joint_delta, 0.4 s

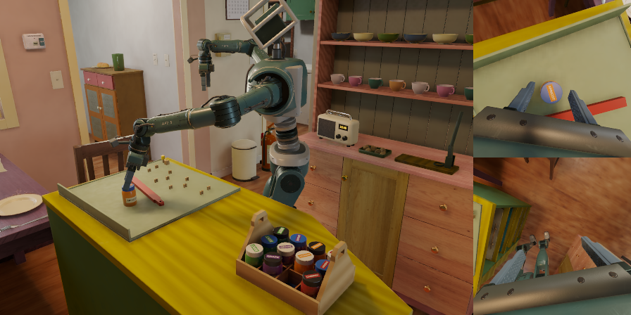R joints 138 62 -122 110 -67 94 -138, 399 -310 302, 0 0 -100, 0 -100 0, 110. L joints 86 70 -100 86 75 -58 40, 534 476 97, 36 11 -93, 32 -95 1, 66. Torso joints 477. Base. Camera 0 1625 624, 12 -93 -34, -99 -12 -1

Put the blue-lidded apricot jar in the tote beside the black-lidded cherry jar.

L477492495491490523508490 B500500500
